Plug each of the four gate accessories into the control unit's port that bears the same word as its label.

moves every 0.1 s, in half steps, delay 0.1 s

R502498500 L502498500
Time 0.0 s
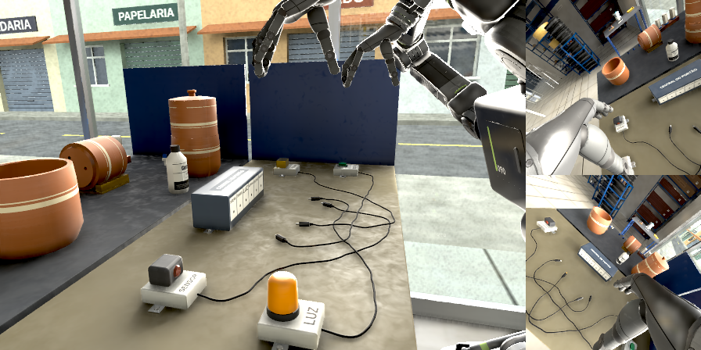C514 R564505491500600500401500512096t515488623i521606624m504606625r487607622l472604602e611486559 L512497409500600500599500488096t515512623i521394624m504394625r487393622l472396602e572490349

B500503499
B501511498
B503523496
B505535495
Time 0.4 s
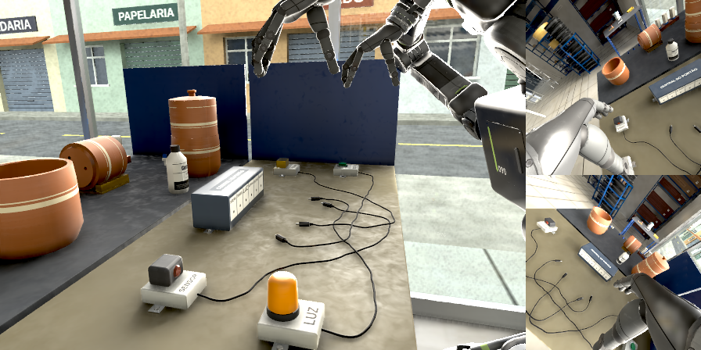C514 R564506490500600499401500513096t515488623i521606624m504606625r487607622l472604602e611486557 L511496408500600500599500488096t515512623i521394624m504394625r487393622l472396602e571490348

B506545493
B507554491
B508560490
B509565489
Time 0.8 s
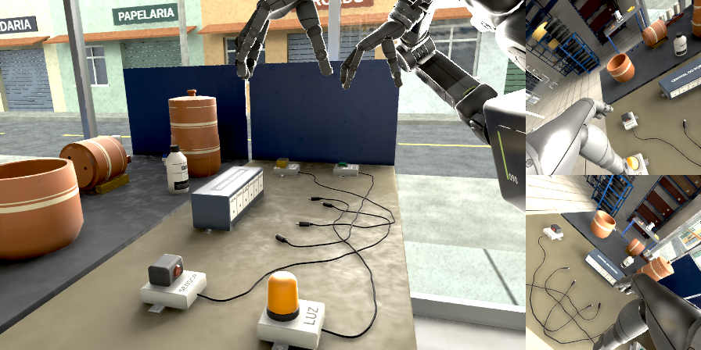C514 R560506472500600500401500515096t515488623i521606624m504606625r487607622l472604602e608485541 L505497391500600500599500485096t515512623i521394624m504394625r487393622l472396602e565490332

B509567489
B509568489
B509566489
B509562490
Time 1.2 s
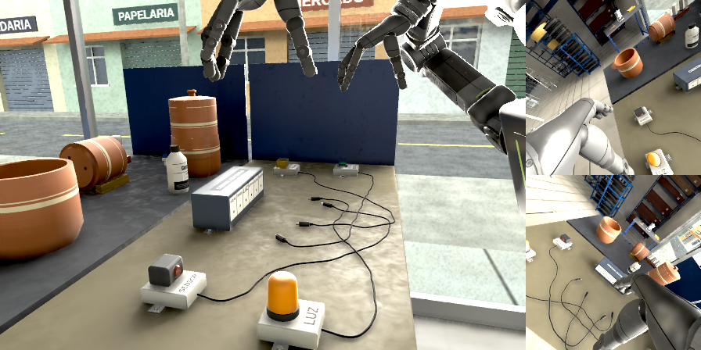C514 R554506448500600500402500518096t515488623i521606624m504606625r487607622l472604602e605486516 L497497369500600500598500482096t515512623i521394624m504394625r487393622l472396602e554490309

B508556491
B506549492
B505539493
B504529495
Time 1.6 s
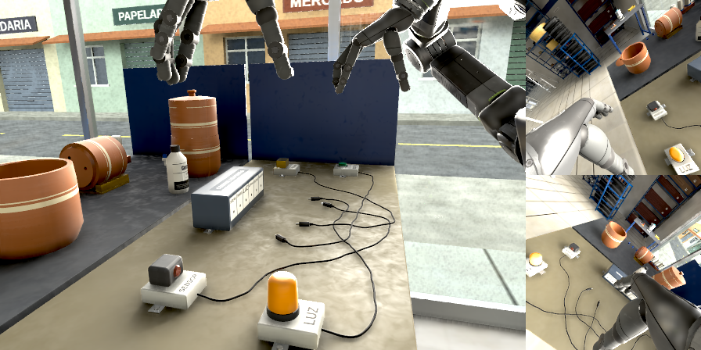C514 R548505428500600500402500521096t515488623i521606624m504606625r487607622l472604602e600486494 L488497351501600500598500480096t515512623i521394624m504394625r487393622l472396602e544490289

B502518497
hold
hold
hold
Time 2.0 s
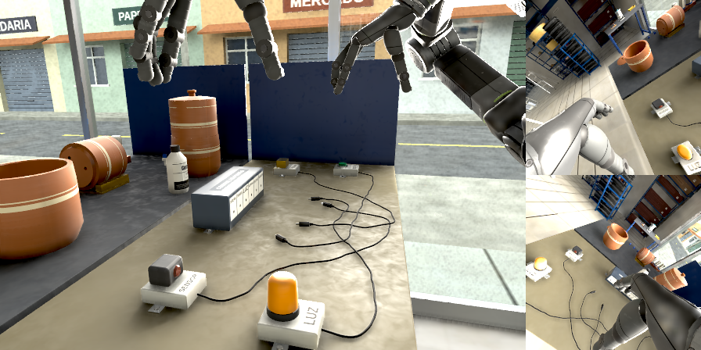C514 R546505423500600500402500521096t515488623i521606624m504606625r487607622l472604602e599486487 L486497346500600500598500479096t515512623i521394624m504394625r487393622l472396602e541490282

hold
hold
hold
hold
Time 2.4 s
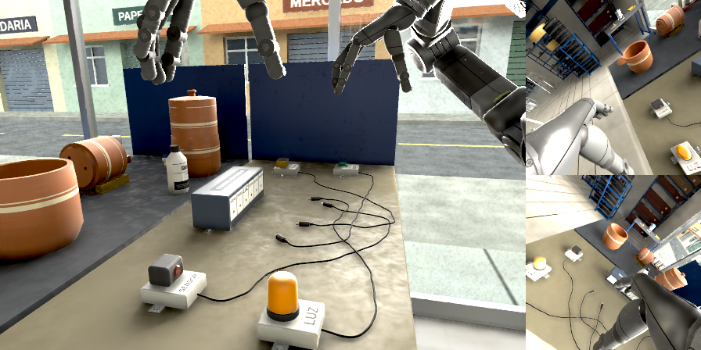C514 R546505424500600500402500521096t515488623i521606624m504606625r487607622l472604602e599486487 L487497347500600500598500479096t515512623i521394624m504394625r487393622l472396602e541490282

hold
hold
Rm500497500
Ri498500500m500480498r500487501l500497502
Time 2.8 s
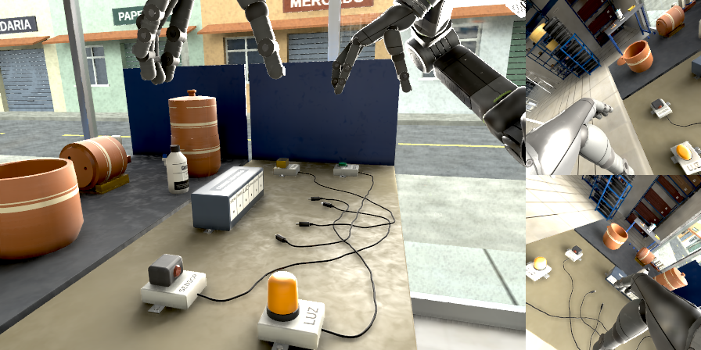C514 R546505424500600500402500521096t515488623i521606624m504606625r487607622l472604602e599486487 L487497347500600500598500479096t515512623i521394624m504394625r487393622l472396602e541490282

Ri496500500m501453483r500460494l502476507
Ri495500500m502445459r502439468l506444494
Rm502462454r503450451l507440465
Ri498500500m501485468r502476457l504463454
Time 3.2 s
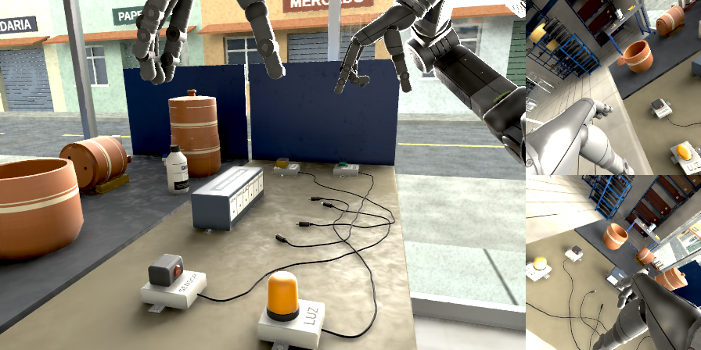C514 R546505424500600500402500521075t515488623i517605624m505550596r488551603l476560605e599486487 L487497347500600500598500479096t515512623i521394624m504394625r487393622l472396602e541490282

Rr501495479l501492467
Rl500501486
Rt500501500i500499500r500501494l501501494
R499512512500508500500t500506501i500493501r500501495
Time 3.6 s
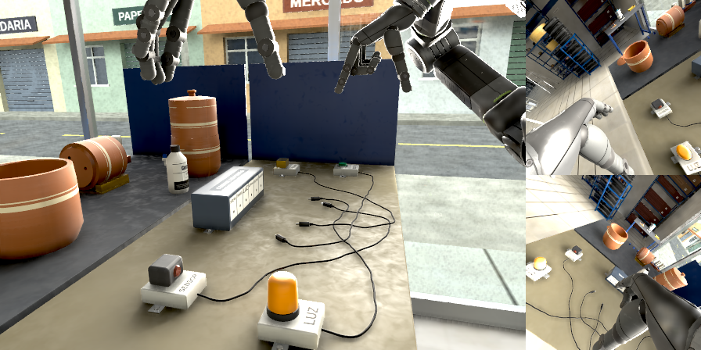C514 R546505424500600500402500521071t515488623i515605624m506543575r490539571l478539562e599486487 L487497347500600500598500479096t515512623i521394624m504394625r487393622l472396602e541490282

R494532529500518500500t500511501i500489501l500500499
R490552547500528500500t500514500i500486498
R487564559500534500500t500513496i500486491
R485572565500538500500t500512489i500486484
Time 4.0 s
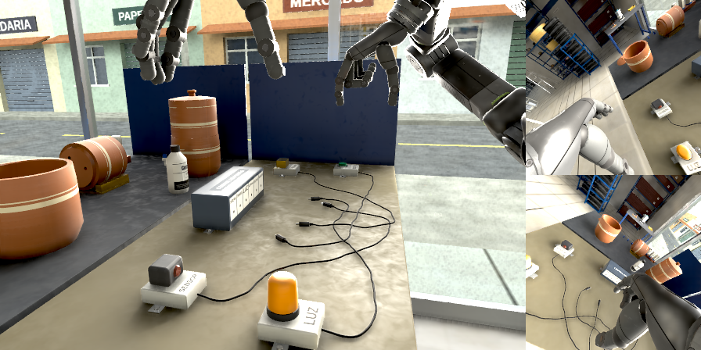C514 R545513430500600500406500535050t515501624i516590624m506543575r490540566l478539560e600489489 L487497347500600500598500479096t515512623i521394624m504394625r487393622l472396602e541490282

R483574566500540500500t500512484i500489486
R483574566502540500500t501509487i501490492e510532521
R483572566502540500500t501511492i502490497
R485572565502540500500t500507498i500500499
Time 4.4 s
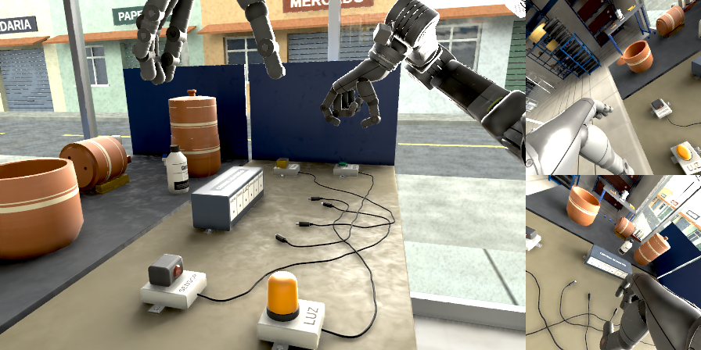C514 R541528444501600500419501559028t516516608i516574608m506543575r490540566l478539560e602496494 L487497347500600500598500479096t515512623i521394624m504394625r487393622l472396602e541490282

R485574565500540500500t500509498i501494498m501500498r500500498l501500499
R483572566500538502500t500500499i500497500m500500499r500500499l501500500
R483574566500538502500t500501500r500500501
R485572565502540500500i500500501m500500501r500500501
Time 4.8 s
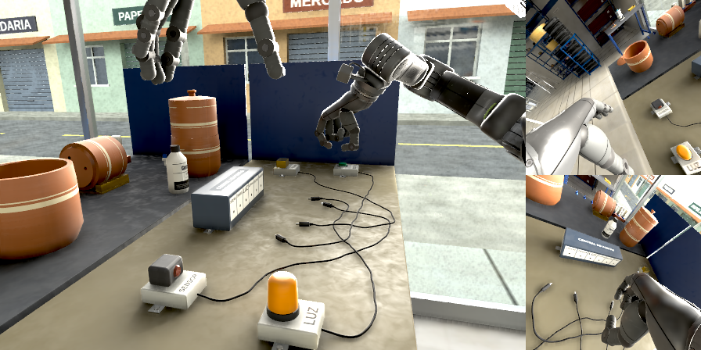C514 R537544458500600499439501579018t516523606i517568607m506543574r490540565l479539559e603504498 L487497347500600500598500479096t515512623i521394624m504394625r487393622l472396602e541490282

R485572563502540500500t500501500i500498500e494526506
R485568561502538500500t501509497i502490496m500500498r500500498l500500498
R486562557502534502500t501502500i500501500m500501500r500501500l499500500
R491542539500524502500i499503501m500500501r500500501l500500501
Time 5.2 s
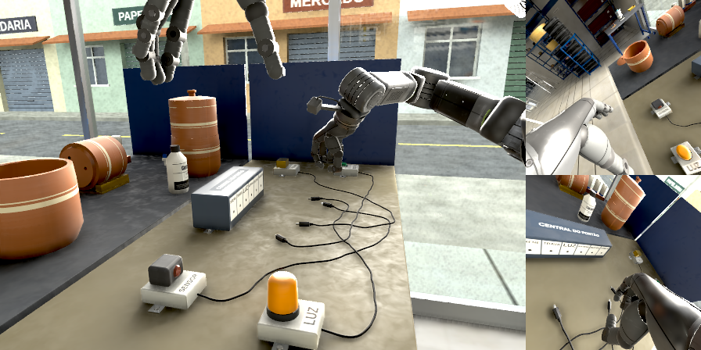C514 R533559471501600500462500592011t517528605i518563606m506543573r490540565l479539559e602510500 L487497347500600500598500479096t515512623i521394624m504394625r487393622l472396602e541490282

R497518518r500500501l500500501
R500500502500502500500
hold
hold
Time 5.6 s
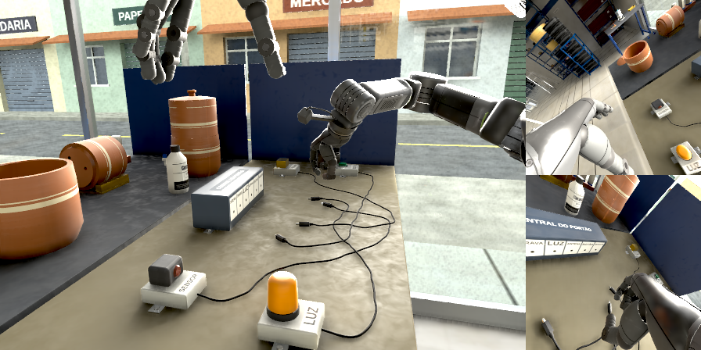C514 R532563474500600500469500595015t517526607i517568608m506543575r490540566l478539560e602513500 L487497347500600500598500479096t515512623i521394624m504394625r487393622l472396602e541490282

hold
hold
R502496498
R502494496
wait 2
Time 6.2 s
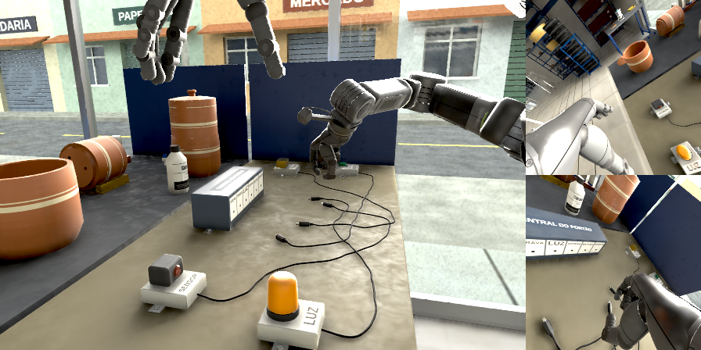C514 R532563474500600500469500595015t517526607i517568608m506543575r490540566l478539560e602513500 L487497347500600500598500479096t515512623i521394624m504394625r487393622l472396602e541490282

hold
R506506504500516500500
R513512509500532500500e484496495
R515516513500540500500e483486489 Le500500500
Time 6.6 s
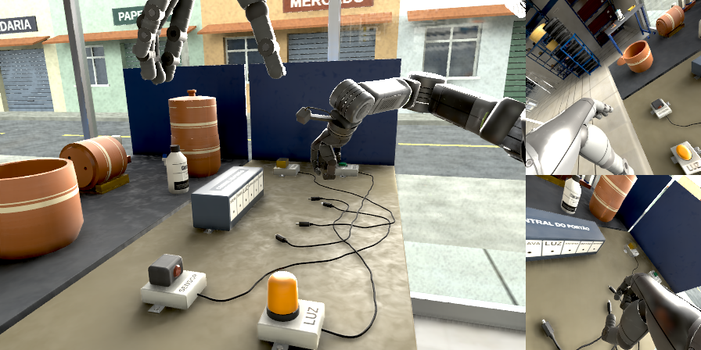C514 R533563475500600500476500597015t517526607i517568608m506543575r490540566l478539560e601513500 L487497347500600500598500479096t515512623i521394624m504394625r487393622l472396602e541490282

R513514513500540500500e485480489
R513516513500540500500e483480487
R513516511502540500500e481482487
R513518511502542500500
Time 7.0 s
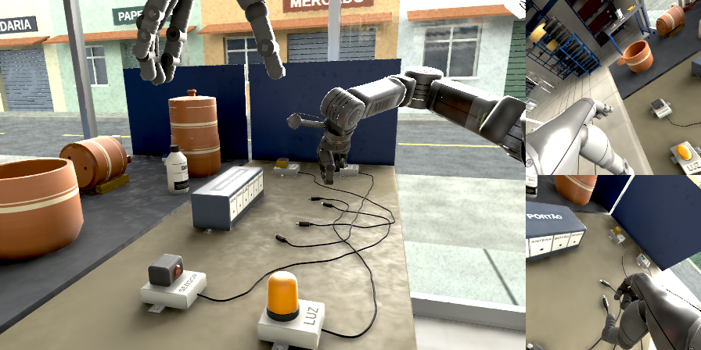C514 R535567477500600500504500600015t517526607i517568608m506543575r490540566l478539560e598510498 L487497347500600500598500479096t515512623i521394624m504394625r487393622l472396602e541490282

R513516511500540500500
R513520511500540500500
R511518511500540500500e485496491
R511520509500540500500e479488486
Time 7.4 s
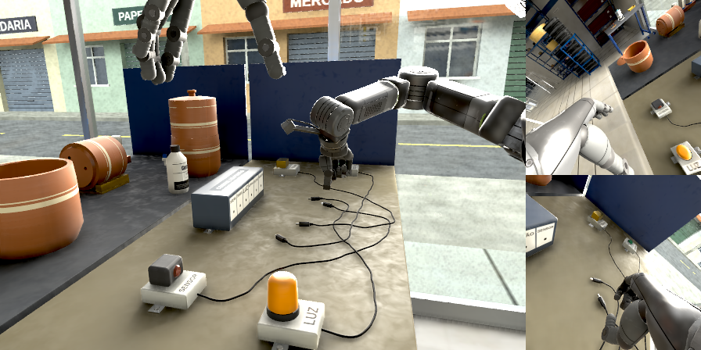C514 R538571480500600500532500595015t517526607i517568608m506543575r490540566l478539560e595510497 L487497347500600500598500479096t515512623i521394624m504394625r487393622l472396602e541490282

R509518507500540500500
R508520505500540500500
R506522506500540500500
R506522506500538500500
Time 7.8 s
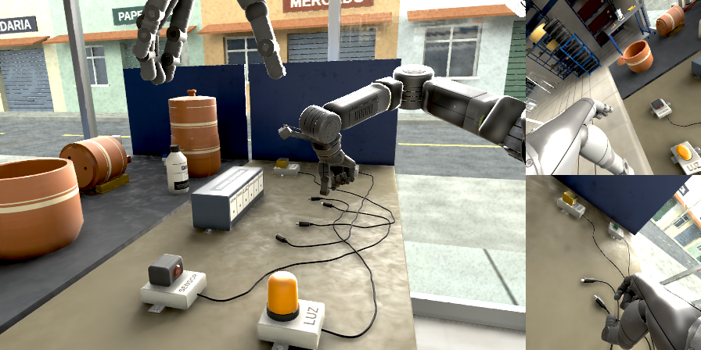C514 R539576482500600500557500582015t517526607i517568608m506543575r490540566l478539560e592509495 L487497347500600500598500479096t515512623i521394624m504394625r487393622l472396602e541490281

R506520504500536500500
R504512502500524500500
hold
hold
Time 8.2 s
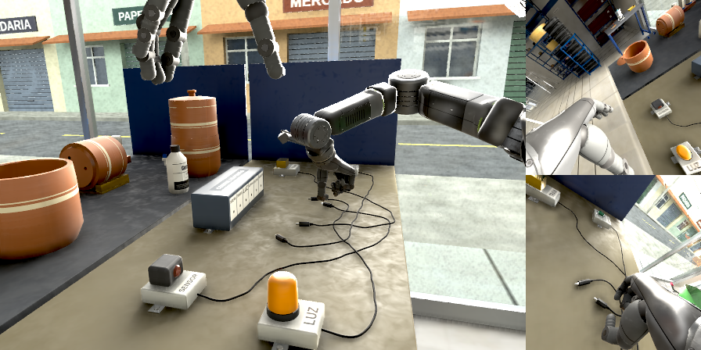C514 R540580482500600500573500568015t517526607i517568608m506543575r490540566l478539560e590512495 L487497347500600500598500479096t515512623i521394624m504394625r487393622l472396602e541490281

hold
R500510506500500500500
R499524514500502500500
R501532514
R501528508t500503500i500497500e494506498
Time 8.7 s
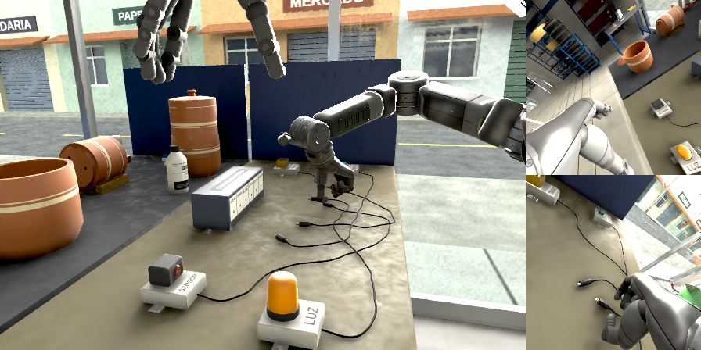C514 R540582484500600500573500568015t517526607i517568608m506543575r490540566l478539560e589513495 L487497347500600500598500479096t515512623i521394624m504394625r487393622l472396602e541490281

R502522502t500505500i500495500
R500512498
R500504498i500495500
Rt500502500i500495500
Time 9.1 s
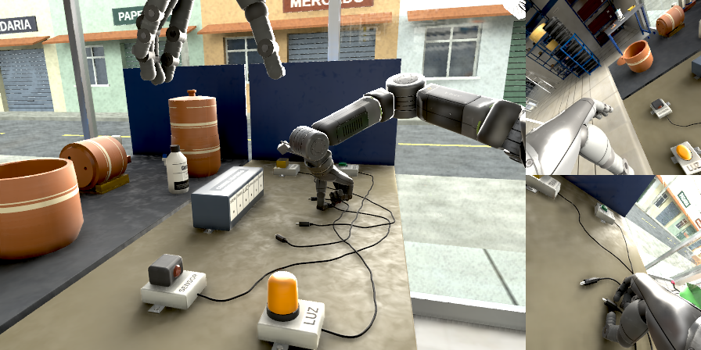C514 R539587485500600500574500568009t517530607i518564608m506543575r490540566l478539560e589514495 L487497347500600500598500479096t515512623i521394624m504394625r487393622l472396602e541490282

hold
Rt500502500i500495500
Rt500503500
Rt500503500i500496501
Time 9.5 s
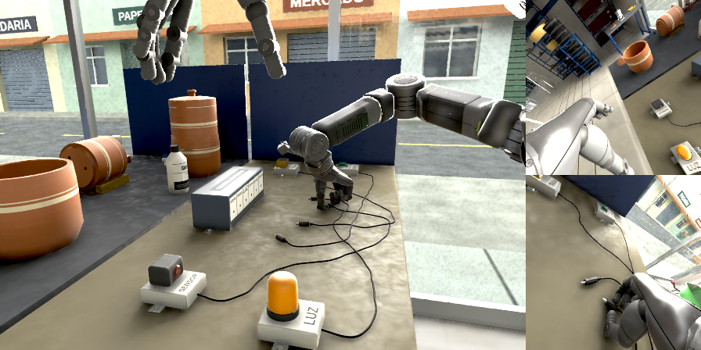C514 R539587485500600500574500568004t517532607i518560607m506543575r490540566l478539560e588515495 L487497347500600500598500479096t515512623i521394624m504394625r487393622l472396602e541490282

Rt500501500i500500501
Rt501502498i501497498m500500499r500500499l501500499
Rt501506496i501493496m500500497r500500497l501500497
R498492500t501510494i502490494
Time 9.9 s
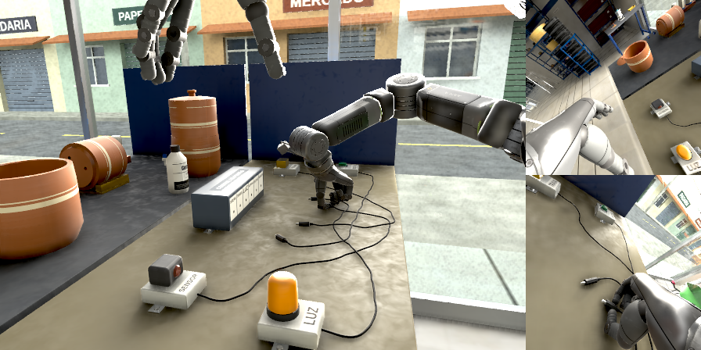C514 R539587485500600500574500568002t517533607i519558608m506543574r490540566l479539559e588515495 L487497347500600500598500479096t515512623i521394624m504394625r487393622l472396602e541490282

R492474505t501509496i502492496m500500497r500500497l501500497
R481458514500492500500t501510496i502491496m500500497r500500497l501500497
R470452522500478500500m500500497r500500497
R456460531500468500500i500490495m500500497r500500497l500500498
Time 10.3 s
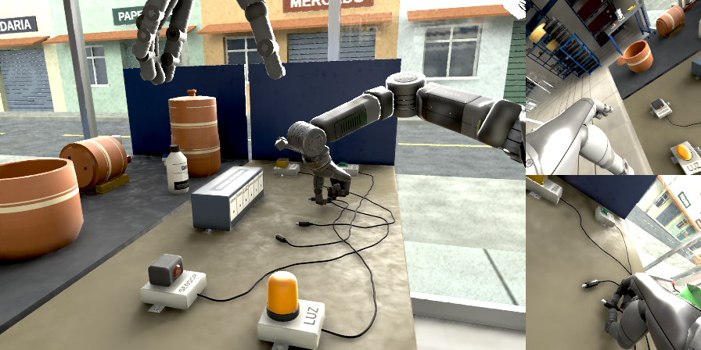C514 R537583486500600500572500569000t517535606i520556607m506543570r490540562l479539556e588513495 L487497347500600500598500479096t515512623i521394624m504394625r487393622l472396602e541490282

R449474536500466500500m500500497r500500497l500500498
R443486541500466500500
R441494543500464502500m500500497r500501498l500501498e481496487
R441500541502464502500e479496486
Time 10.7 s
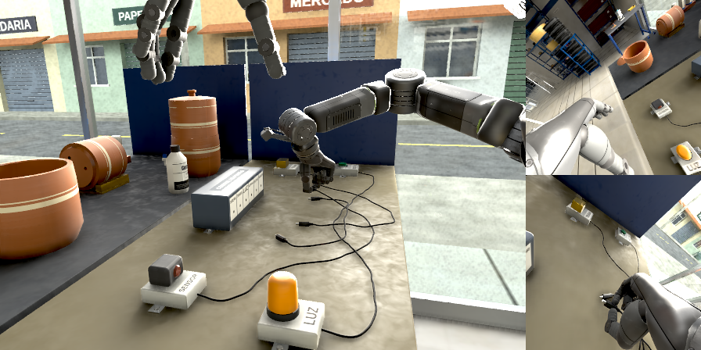C514 R527578493501600499555500583000t517535606i519556607m506543567r491540559l479539553e586511493 L487497347500600500598500479096t515512623i521394624m504394625r487393622l472396602e541490282

R441500539502464502500
R442504531500472500500m500501498r499501499l500501499
R444502524500482502500
R459502513500490502500
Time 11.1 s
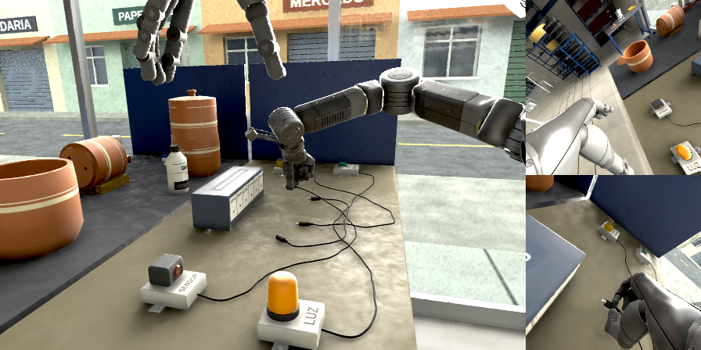C514 R515578501501600499534500594000t517535606i519556607m506544564r490541557l479540552e582512490 L487497347500600500598500479096t515512623i521394624m504394625r487393622l472396602e541490281

R480500506m500501499r500501499l500501500
hold
hold
hold
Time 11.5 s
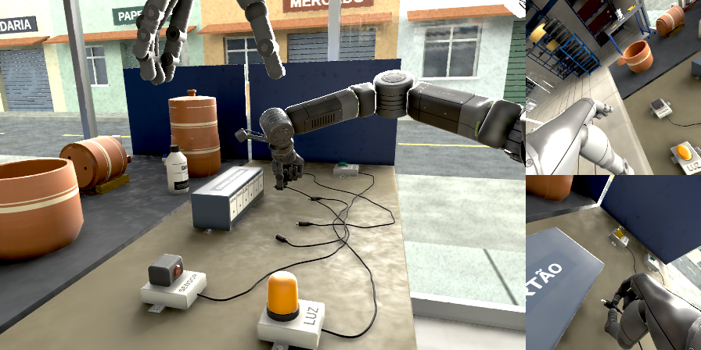C514 R509579503500600499530500595001t517535606i519556607m506545563r490542556l478542551e579513488 L487497347500600500598500479096t515512623i521394624m504394625r487393622l472396602e541490281

hold
hold
R484498505502504500500t502516491i503485490m500500501r500501500
R469498510t503521487i504481486
R463498509502504500500
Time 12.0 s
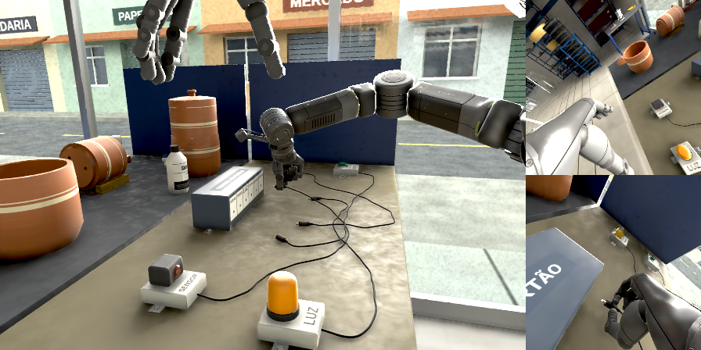C514 R508579504500600500531500595000t517535606i519556607m506545563r490542556l478542551e578513487 L487497347500600500598500479096t515512623i521394624m504394625r487393622l472396602e541490281

R469498508t503521487i504479485
R478496506500502502500m500500499
R486496505
R490496503
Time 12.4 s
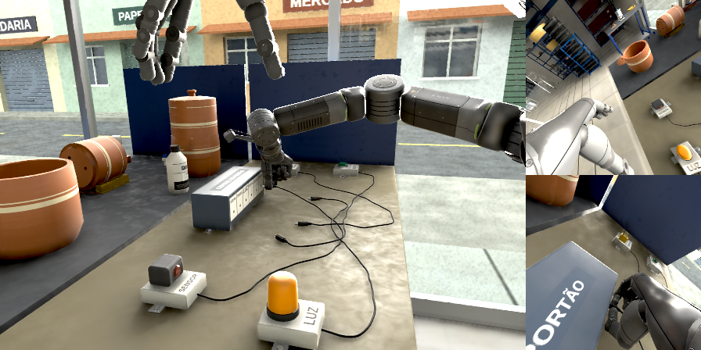C514 R501579505500600500533500594000t517536605i519556608m506545563r490543556l478542551e571515482 L487497347500600500598500479096t515512623i521394624m504394625r487393622l472396602e541490281

R488498503
R486498503
R484498501500502502500
R482498499500504502500
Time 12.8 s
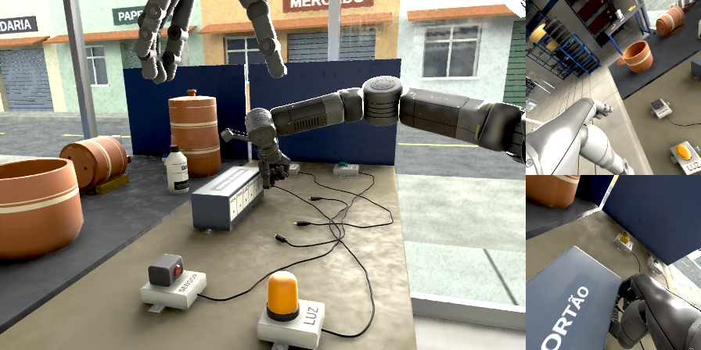C514 R500579506500600500533500594000t516536605i519556608m506545562r490543556l478542551e569516481 L487497347500600500598500479096t515512623i521394624m504394625r487393622l472396602e541490282

R480496498
R482496497
hold
hold
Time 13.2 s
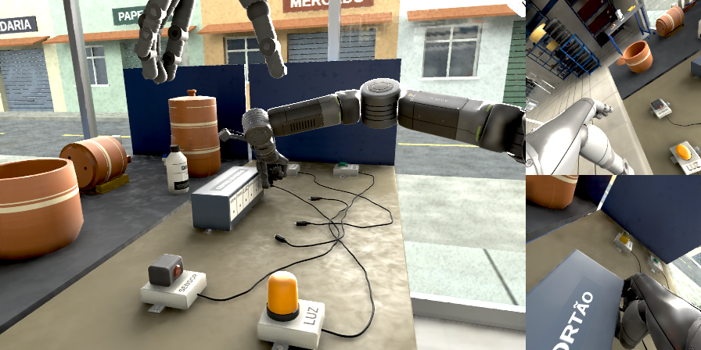C514 R498579507500600500536500593000t512537605i519556608m506545562r490543556l478542551e567518479 L487497347500600500598500479096t515512623i521394624m504394625r487393622l472396602e541490282

hold
R487496491500504500500
R487496489500508500500
R487496489
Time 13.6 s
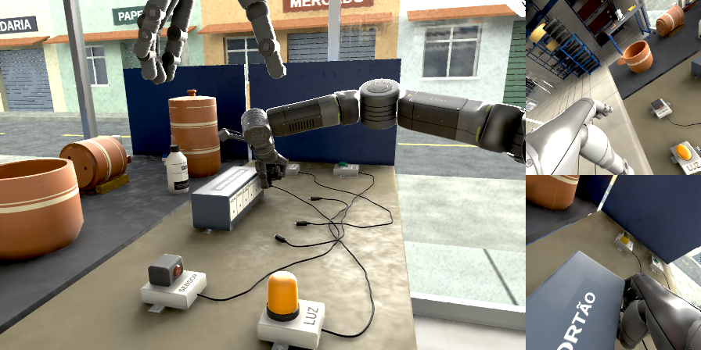C514 R497579507500600501537500593000t512537605i519556608m506545562r490543556l478542551e566518478 L487497347500600500598500479096t515512623i521394624m504394625r487393622l472396602e541490282

R489496491500500500500
hold
hold
R498498494t505515491i503483489e498494496
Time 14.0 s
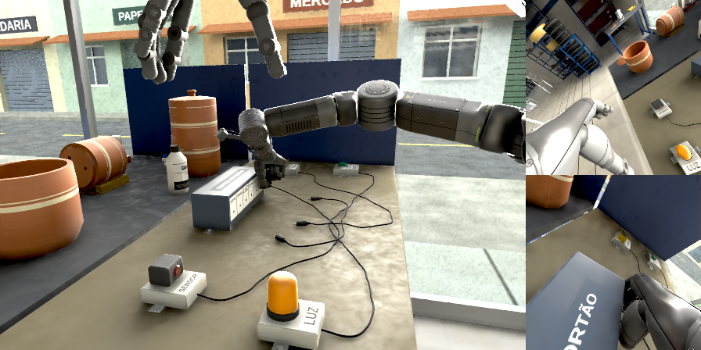C514 R497579507500600501540499592000t513537605i519556608m506545562r490543556l478542551e565519477 L487497347500600500598500479096t515512623i521394624m504394625r487393622l472396602e541490282

R504498498t502505498i501493497
Rt500499500i499500500
R502498498t500499500i500501500
R506498496t500498500i500501500
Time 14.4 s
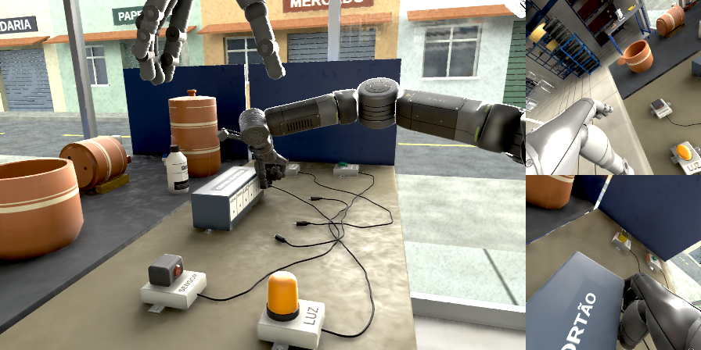C514 R497579507500600501539500592000t513537605i519557609m506545562r490543556l478542551e566517477 L487497347500600500598500479096t515512623i521394624m504394625r487393622l472396602e541490281

R514496495t500497500i500501499
R521488492t501494500i500505499m500499502r500499501l500499501
R531478490500498500500t502492501i499509498m500499506r500498504l500500503
R545470486500492500500t503495501i499507499l500499504
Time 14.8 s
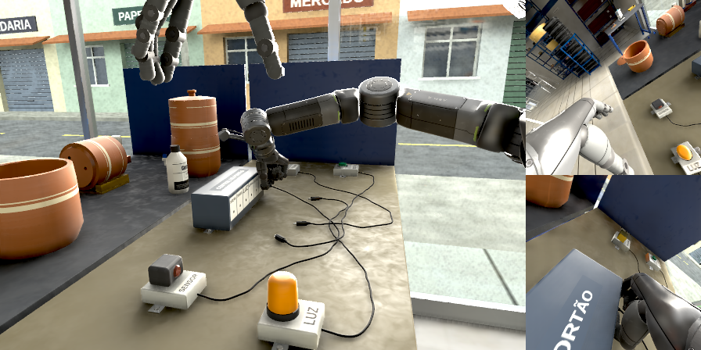C514 R499579506500600501539499592005t513533605i518560608m506545563r490543557l478542551e568516479 L487497347500600500598500479096t515512623i521394624m504394625r487393622l472396602e541490281

R561468485500484500500t503498501i499503500m500500506r500498504
R573470484500476500500t502498501i499502501m500500506r500499505l501498504e578468552
R579478484498468500500e586474553
R581488484498466498500t501498500i500501500m500500503r500501503l501499503e590486547
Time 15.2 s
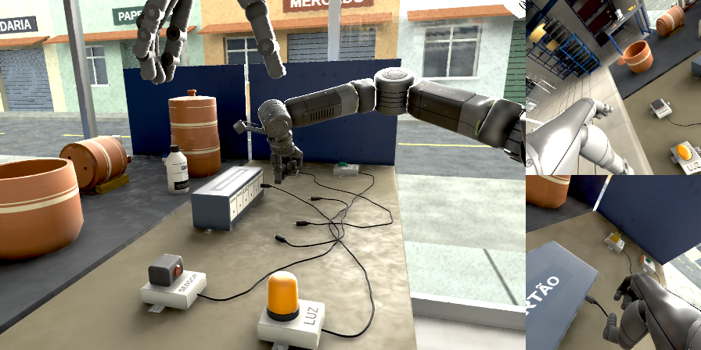C514 R510573503499600501530499596013t516527606i517567608m506544571r490540562l478540556e581510489 L487497347500600500598500479096t515512623i521394624m504394625r487393622l472396602e541490281

R581498484500466498500r500500502
R579508484500466498500m500500501l500500502
R577524484498466498500r500500501l500500501
R561536485498472498500e564538529
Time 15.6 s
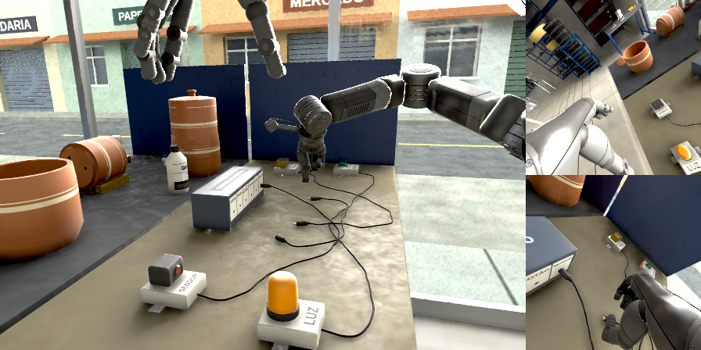C514 R526572500500600501506499600016t517525606i517568608m506544574r490540566l479539559e599509499 L487497347500600500598500479096t515512623i521394624m504394625r487393622l472396602e541490281

R545540488500478500500e548540522
R525526492
R510508495
hold
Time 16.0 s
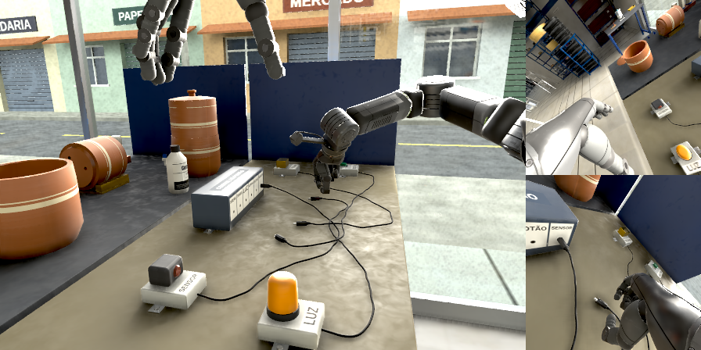C514 R536579499500600500491500600016t517525606i517568608m506544574r490540566l479539560e610516503 L487497347500600500598500479096t515512623i521394624m504394625r487393622l472396602e541490282

hold
hold
R494508504500502500500
R487520511500504500500
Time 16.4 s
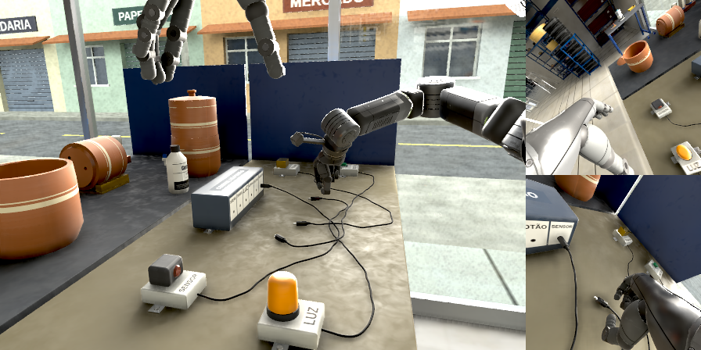C514 R536580498500600500490500600016t517525606i517568608m506544574r490540566l479539560e610516503 L487497347500600500598500479096t515512623i521394624m504394625r487393622l472396602e541490282

R487528509500506500500
R494528504t500503500i500497500
R500522500500502500500t501505500i501495500
R502514498i501495500
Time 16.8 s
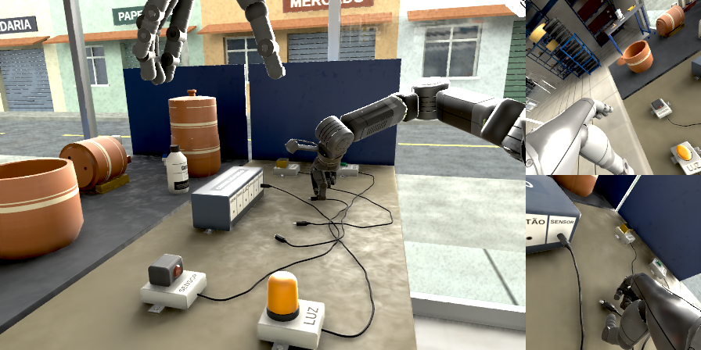C514 R534585500500600500494500600015t517526606i517568608m506544574r490540566l479539560e607517503 L487497347500600500598500479096t515512623i521394624m504394625r487393622l472396602e541490282

Ri500495500
Ri500495500
Rt500501500i500495500
Rt500502500i501495500
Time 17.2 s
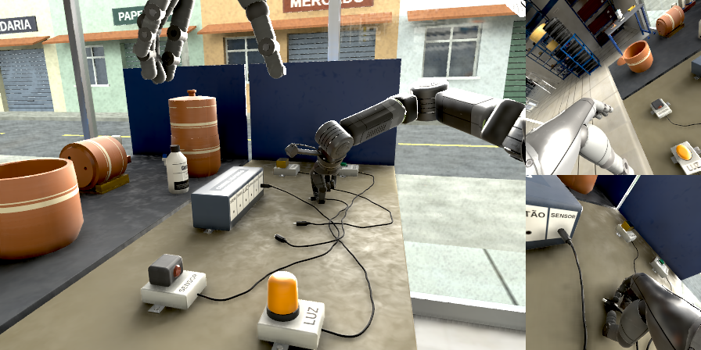C514 R534587500500600500494500600007t518531606i518561608m506544574r490540566l479539560e607518503 L487497347500600500598500479096t515512623i521394624m504394625r487393622l472396602e541490281

Rt500504500i501495500
Rt500504500i501496500
Rt499500500i499500500
Rt500503498i500497498m500500499r500500499l500500499
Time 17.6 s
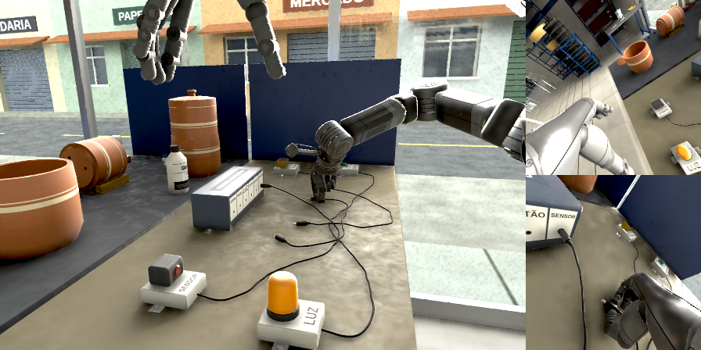C514 R534587500500600500494500600002t518533607i519557608m506544574r490540566l479539560e607518503 L487497347500600500598500479096t515512623i521394624m504394625r487393622l472396602e541490282

Rt501507496i501493496m500500497r500500497l500500497
R498488498t502510495i502491495l501500497 L502498498
R493468492m500500497r500500497
R485442483500504500500t501510495i502490495m500500497r500500497l501501498
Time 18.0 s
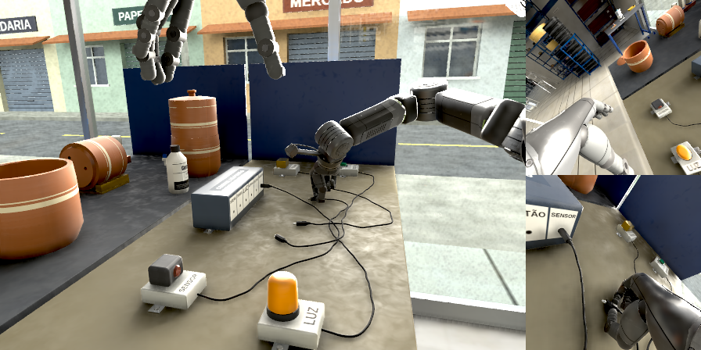C514 R534587500500600500494500600000t518534605i519556607m506544572r490540564l479539557e606518503 L487497347500600500598500479096t515512623i521394624m504394625r487393622l472396602e541490282

R474422472500514500500t501510496m500500497r500500497l501500498
R458428453500522500500m500500497r500500497l500500498
R442452430500526500500m500500497r500500497l500500498
R433482415500526500500
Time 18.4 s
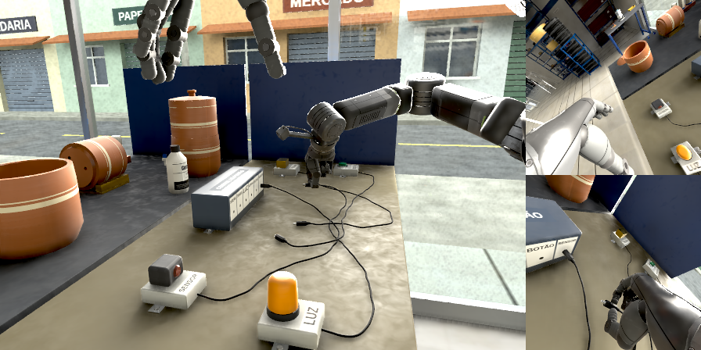C514 R528574495500600500502500600000t518535606i520556607m506544568r490540560l479539555e600513500 L487497347500600500598500479096t515512623i521394624m504394625r487393622l472396602e541490281

R431500411500526500500m500500497r500501498l500501498e386488433
R427510415500526500500e392496426
R422518428500526500500e395510420
R424524450500522502500m500501498r499501499l500501499e412522427
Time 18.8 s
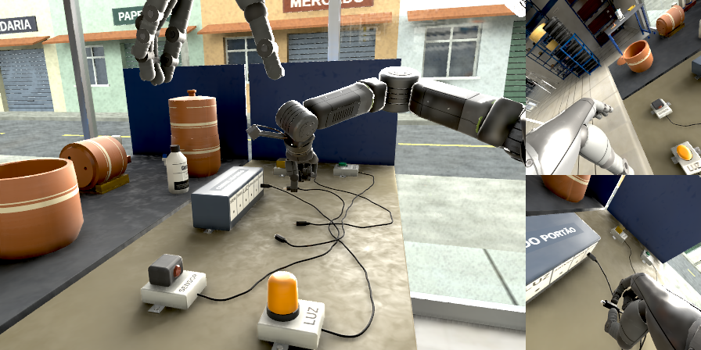C514 R514573478500600500520500598000t517535606i520556607m506544565r491541558l479540552e578510487 L487497347500600500598500479096t515512623i521394624m504394625r487393622l472396602e541490281

R434526481500512502500
R456520501
Rr500501499l500501499
R498500502
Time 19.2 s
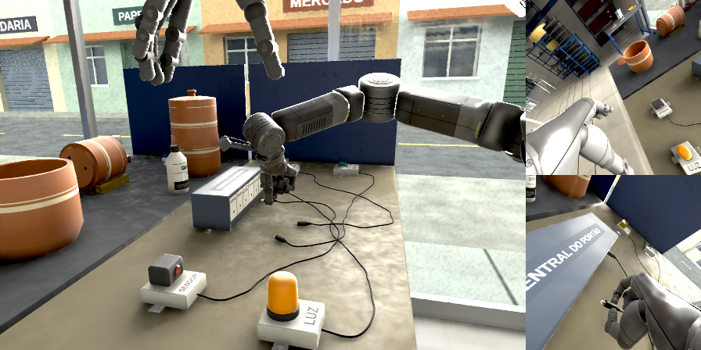C514 R501578472500600500530500595000t517535606i520556607m506545563r490541557l478541551e565514475 L486497347500600500598500479096t515512623i521394624m504394625r487393622l472396602e541490281

hold
hold
hold
hold
